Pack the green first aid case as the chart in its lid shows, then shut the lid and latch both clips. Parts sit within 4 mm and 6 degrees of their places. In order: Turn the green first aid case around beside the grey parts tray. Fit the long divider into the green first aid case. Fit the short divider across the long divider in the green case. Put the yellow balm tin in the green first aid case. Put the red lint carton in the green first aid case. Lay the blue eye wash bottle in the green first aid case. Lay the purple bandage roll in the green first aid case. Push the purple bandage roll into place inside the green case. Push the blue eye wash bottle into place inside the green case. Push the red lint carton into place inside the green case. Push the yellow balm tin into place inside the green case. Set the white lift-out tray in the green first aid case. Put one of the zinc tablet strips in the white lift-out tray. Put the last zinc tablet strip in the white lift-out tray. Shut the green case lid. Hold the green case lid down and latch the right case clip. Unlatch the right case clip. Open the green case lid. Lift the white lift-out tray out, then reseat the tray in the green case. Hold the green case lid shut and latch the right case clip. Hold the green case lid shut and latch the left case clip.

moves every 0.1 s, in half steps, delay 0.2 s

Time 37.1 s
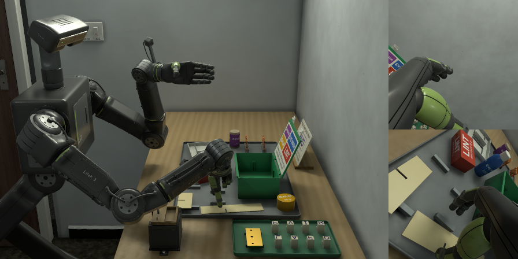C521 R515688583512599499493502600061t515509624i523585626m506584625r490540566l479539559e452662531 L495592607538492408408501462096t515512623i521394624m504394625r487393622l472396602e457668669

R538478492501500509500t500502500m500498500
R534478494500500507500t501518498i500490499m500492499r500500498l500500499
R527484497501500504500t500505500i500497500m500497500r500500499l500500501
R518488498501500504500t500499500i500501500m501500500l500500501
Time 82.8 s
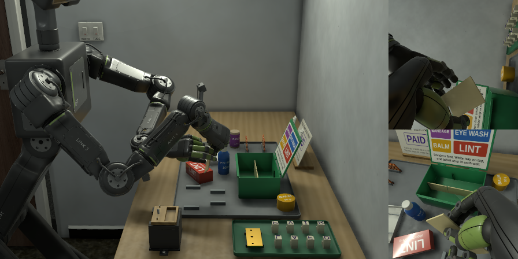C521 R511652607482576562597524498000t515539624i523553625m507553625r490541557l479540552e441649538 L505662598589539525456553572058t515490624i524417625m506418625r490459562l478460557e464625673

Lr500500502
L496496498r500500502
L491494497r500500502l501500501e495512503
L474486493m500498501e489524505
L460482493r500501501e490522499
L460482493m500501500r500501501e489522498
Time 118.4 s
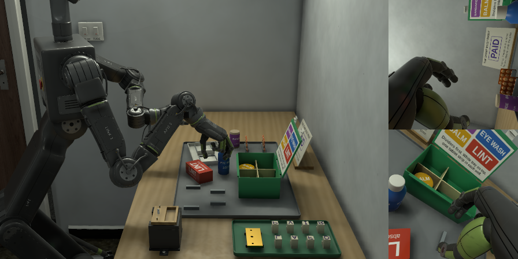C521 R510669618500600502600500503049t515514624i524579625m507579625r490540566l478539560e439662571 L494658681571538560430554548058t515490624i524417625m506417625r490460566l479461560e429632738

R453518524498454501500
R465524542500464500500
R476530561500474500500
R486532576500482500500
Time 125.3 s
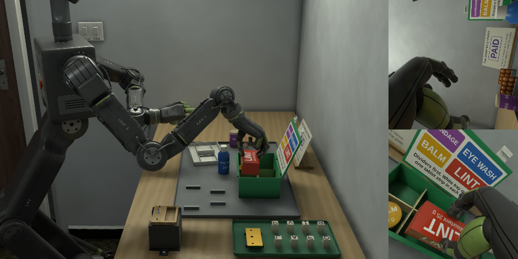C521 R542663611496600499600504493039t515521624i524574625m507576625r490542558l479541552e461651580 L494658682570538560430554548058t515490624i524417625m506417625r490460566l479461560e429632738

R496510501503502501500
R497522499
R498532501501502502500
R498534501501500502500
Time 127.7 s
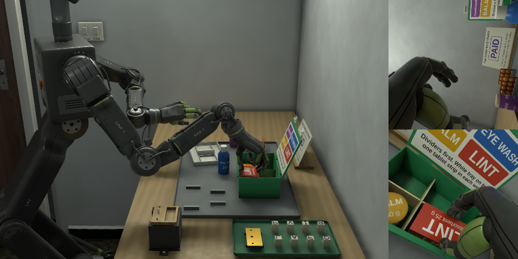C521 R542677612495600501600505492043t515519624i524577626m507577626r490542560l479540555e456655580 L494658682570538560430554548058t515490624i524417625m506417625r490460566l479461560e429632738

Rt500496500r500500502l500500502
Rt500497500r500500502l500500501
hold
Rr500500502
Rt500497500
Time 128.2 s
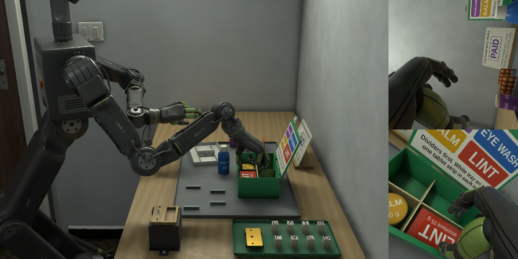C521 R542677612495600501600505492050t515515624i524580626m507580626r490541565l478539560e457655580 L494658682570538560430554548058t515490624i524417625m506417625r490460566l479461560e429632738

Rr500499501
R498496501
R498490501
R501478502
R500460500t500499500
R498444501t500501500
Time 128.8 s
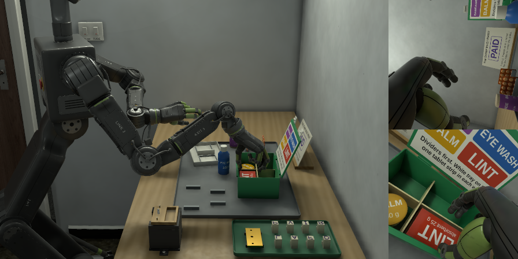C521 R542675612495600501600506492052t515513624i524580626m507580626r490540566l478539560e457655580 L494658681570538560430554548058t515490624i524417625m506417625r490460566l479461560e429632738

R497438502
R497442502
R498462501t500501500
hold
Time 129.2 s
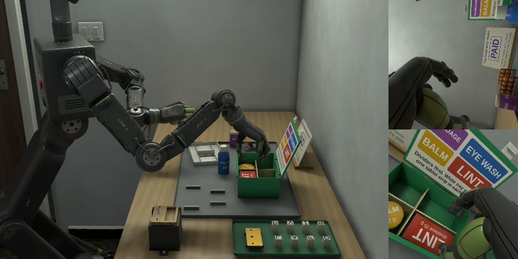C521 R542663612495600501600505492052t515513624i524580626m507580626r490540566l478539560e462651581 L494658682570538560430554548058t515490624i524417625m506417625r490460566l479461560e429632738

R497498499
hold
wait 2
R492498517493496497500t500498500i500503500m500502500 L493496512494500502500
R484498537485490495500 L489494524489500505500
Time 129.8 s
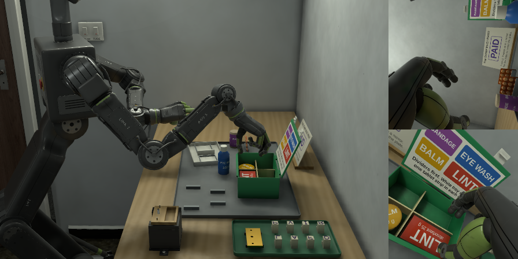C521 R542662612495600501600505492051t515514624i524580626m507580626r490540566l478539560e463651581 L494658681570538560430554548058t515490624i524417625m506417625r490460566l479461560e429632738

R473496561476482492500 L484494542481498508500
R466496580467474490500 L481492555476498511500
R462496592463470488500 L479492562472498512500e461480564
R460498596461468488500 L478492565470498513500
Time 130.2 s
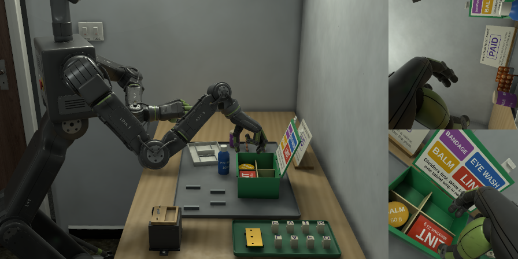C521 R539662620500599487600500502055t515512624i524582626m507582626r490540566l478539560e463652585 L492658687568548556428555542058t515490624i524417625m506417625r490460566l479461560e424631746

R460500596460468486500 L478492565468498514500
R460500596460468486500 L477490568468498514500
R457500595459468489500 L477490568470498513500e436466563
R457500595459468489500 L477492568470496513500e434460560
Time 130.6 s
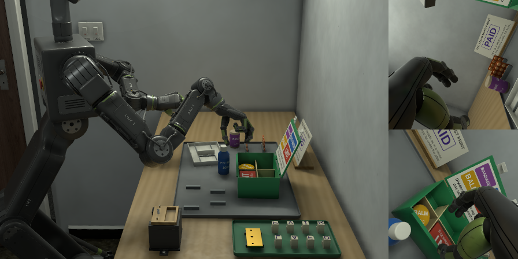C521 R531661640516590460596494526055t515512624i524582626m507582626r490540566l478539560e465652594 L487657701562565543422556528058t515490624i524417625m506417625r490460566l479461560e411626761

R457506588461468488500 L479492566468498514500
R457514574461468488500 L479492566468498514500
R454534547461468488500 L479494566469498515500
R454552518463470488500 L477492563471498514500
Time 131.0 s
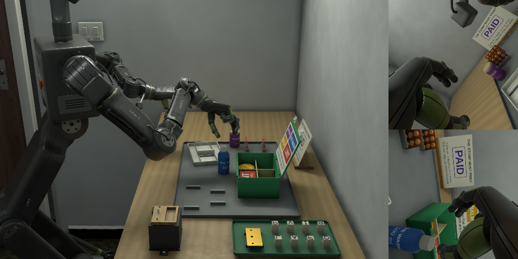C521 R523661659537572441587496550055t515512624i524582626m507582626r490540566l478539560e466651605 L482656715554579527416553514058t515490624i524417625m506417625r490460566l479461560e395617773

R456570488465472490500e484516465 L479492559472498512500
R460574472467474490500 L483494554473498510500
R470562469476480492500 L487494542479498509500
R478542478485488495500 L490496528486498507500
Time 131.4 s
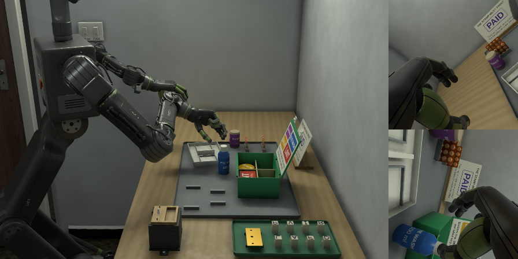C521 R514673661556550434574506567055t515512624i524582626m507582626r490540566l478539560e463654599 L477656728546588509411546501058t515490624i524417625m506417625r490460566l479461560e379609779

R490520488493494497500 L495498515
hold
hold
R499498498501500502500
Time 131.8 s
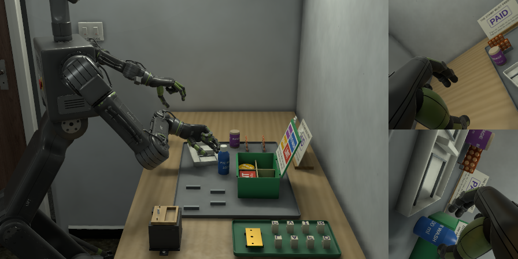C521 R510681658564541435568510572055t515512624i524582626m507582626r490540566l478539560e461655595 L475655734542591501409542496058t515490624i524417625m506417625r490460566l479461560e375607780

hold
hold
hold
R499498496 L499498496
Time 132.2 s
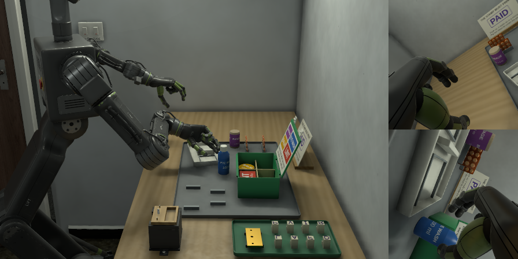C521 R510681658563541435568510573055t515512624i524582626m507582626r490540566l478539560e461655595 L475655733542591502409542497058t515490624i524417625m506417625r490460566l479461560e375607780

R501498494
L499496496
hold
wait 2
R508502490499500498500
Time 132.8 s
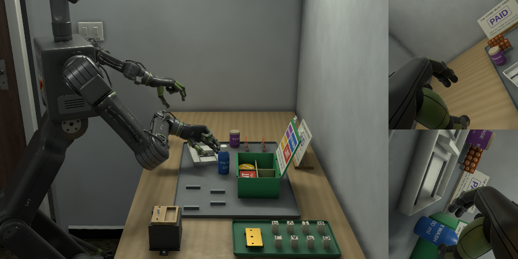C521 R510681657563541435568510573055t515512624i524582626m507582626r490540566l478539560e461655595 L476655733542591502409542497058t515490624i524417625m506417625r490460566l479461560e375607780

R519504482501500497500
R527508472501500497500
R531512467501500497500
R531516467
R528516470t500501500m500499500
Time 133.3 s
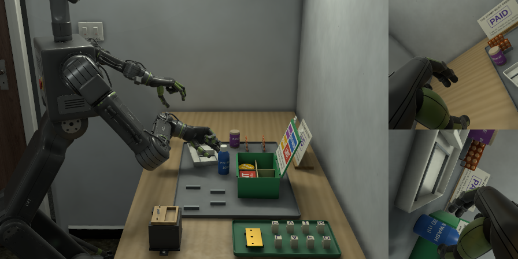C521 R515682654564540435568509572055t515512624i524582626m507582626r490540566l478539560e461654591 L476655733542591502409542497058t515490624i524417625m506417625r490460566l479461560e375607780

R519510478t500506500i500498500m499497500l501500499
R510504486t500502500i500497500m500498500l501500500
R504502492t500505500m500498500
Rt500499500m500500499
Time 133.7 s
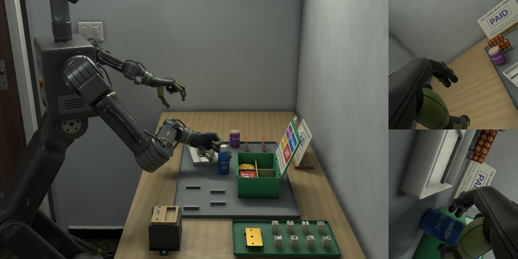C521 R521685648564540435568509572051t515514624i524582626m506580626r490540566l479539559e462653587 L476655733542591502409542497058t515490624i524417625m506417625r490460566l479461560e375607780

hold
Rm500501500
Rt500504500i500495500m500496501
hold
Rt500505500i500495500m500495500
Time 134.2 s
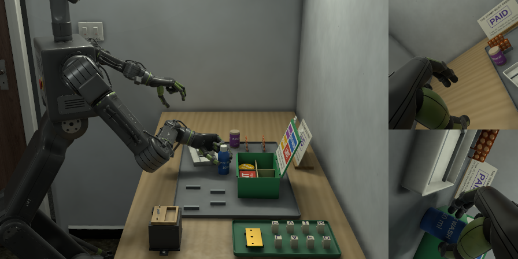C521 R521686648564540435568509572050t515515624i524580626m506580625r490540566l479539559e462653587 L476655733542591502409542497058t515490624i524417625m506417625r490460566l479461560e375607780

Rt500504500i500494500m500494500
Rt500504500i500494500m500494500
Rt500499500i500499500m500495500
Rt500501500i500498500m500499500
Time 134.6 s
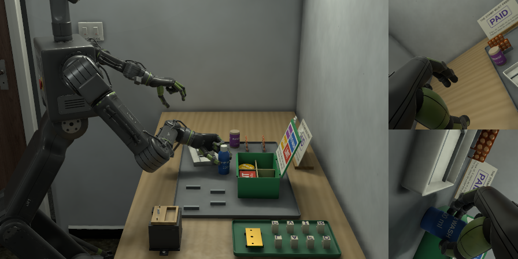C521 R521686648564540435568509573040t515519624i524574626m506573626r490540566l479539559e462653587 L476655733542591502409542497058t515490624i524417625m506417625r490460566l479461560e375607780

Rt500507499i499496499m500498499
Rt501513498i499494499m500496498r500500497l500500498
Rt501516497i499493498m500494498
Rl501500497
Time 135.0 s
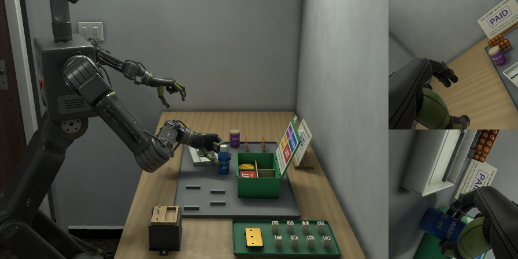C521 R521686648564540435568509573038t515519624i524572626m506571625r490540565l479539559e462653587 L476655733542591502409542497058t515490624i524417625m506417625r490460566l479461560e375607780

Ri499492498m500494498r500500497l501500497
hold
Rr500500497l500500498
Rr500500497l500500498
